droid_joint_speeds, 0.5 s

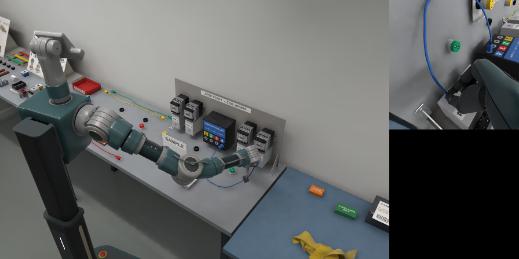R joints 16 58 -8 49 99 -55 -147, 522 -610 81, 63 -40 -66, 21 91 -35, 0, tips 14 40 124, 17 51 125, 7 44 70, -10 41 62, -21 40 56. Torso joints 803. Base. Camera -726 -905 1255, 72 35 -61, 42 -91 -2

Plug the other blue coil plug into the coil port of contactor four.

[0.06, -0.01, -0.02, -0.05, -0.02, -0.02, -0.01, 1.00, 0.000, 0.000, 0.000, 0.000, 0.000, 0.000, 0.000, 0.000, 0.000, 0.000, 0.000, 0.000, 0.000, 0.000, 0.000, 0.000, 0.000, 0.000, 0.000]
